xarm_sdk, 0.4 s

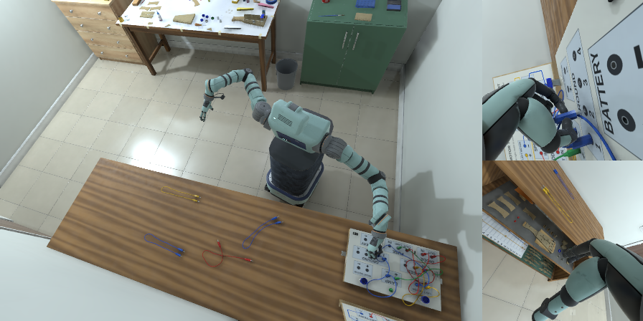R 244 -551 192, -1 -15 -99, 100 -1 -1, 81, tips 13 -10 103, 18 89 104, 3 90 105. L 479 662 57, 30 68 -67, -94 33 -9, 3, tips 14 -26 91, 17 -45 92, 6 -38 52. Base. Camera 871 316 1446, -32 -35 -88, -55 83 -13
right.set_servo_cartesian([244.1, -550.7, 191.8, -179.2, 8.6, 89.5])
right.set_gripper_position(850)
right.move_thumb(12.6, -10.4, 103.3)
right.move_index(17.8, 89.0, 104.3)
right.move_middle(3.4, 89.6, 105.3)
left.set_servo_cartesian([478.8, 662.3, 56.9, -172.7, 47.6, -104.2])
left.set_gripper_position(29)
left.move_thumb(14.1, -26.0, 90.5)
left.move_index(16.8, -44.7, 91.9)
left.move_middle(5.6, -38.0, 51.6)
base.move(0.0, 0.0, 0.0)

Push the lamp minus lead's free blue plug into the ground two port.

right.set_servo_cartesian([243.9, -550.5, 191.9, -179.3, 8.6, 89.5])
left.set_servo_cartesian([480.7, 661.9, 50.2, -172.7, 47.6, -104.2])
left.set_gripper_position(0)
left.move_thumb(14.5, -32.9, 86.4)
left.move_index(17.7, -33.9, 84.1)
left.move_middle(5.6, -38.0, 51.5)
base.move(-0.1, 0.2, 0.0)
